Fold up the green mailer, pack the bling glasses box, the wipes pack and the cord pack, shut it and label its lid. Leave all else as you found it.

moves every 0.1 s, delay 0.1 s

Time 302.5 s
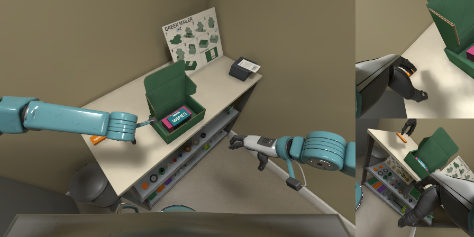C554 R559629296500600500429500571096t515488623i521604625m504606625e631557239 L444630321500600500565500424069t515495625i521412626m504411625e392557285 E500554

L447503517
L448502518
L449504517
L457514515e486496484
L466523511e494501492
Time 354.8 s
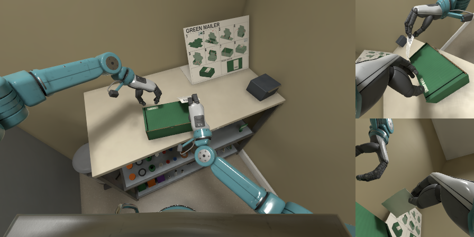C554 R507615347490533594492406533000t516543623i520553625m505553624e566612246 L468623355500600500404500473036t515478624i521428625m504428625e406557294 E500554

R462511494
R479506496
hold
hold
hold
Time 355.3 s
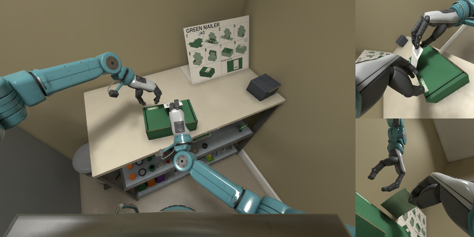C554 R495618345490533594492406533000t516543623i520553625m505553624e558612247 L468623355500600500404500473036t515478624i521428625m504428625e406557294 E500554

hold
R501505499
R502510497
R502512494
R502511493
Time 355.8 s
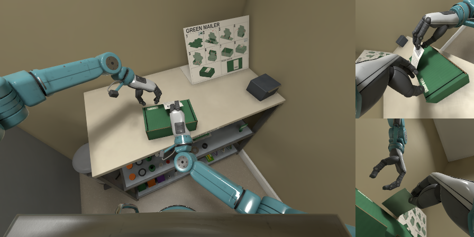C554 R495621344490534594492406533000t516543623i520553625m505553624e559612247 L468623355500600500404500473036t515478624i521428625m504428625e406557294 E500554

R501511492
R502511492
R502512493
R502511494
R501506496
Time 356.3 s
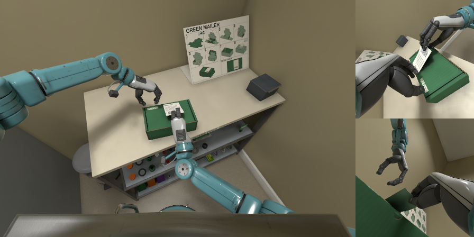C554 R496627340490534594491406533000t516543623i520553625m505553624e559612245 L468623355500600500404500473036t515478624i521428625m504428625e406557294 E500554

hold
hold
hold
L518502504
Rt500511496i500492497 L536503508
